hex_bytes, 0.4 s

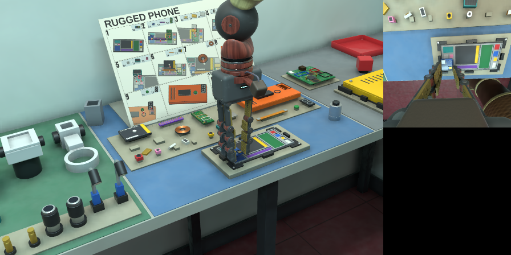R 69 498 800, -1 100 -3, 88 2 47, 31. Camera 545, -3 48 87, 100 6 0

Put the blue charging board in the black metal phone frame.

7C282C8258197F67FEC6C
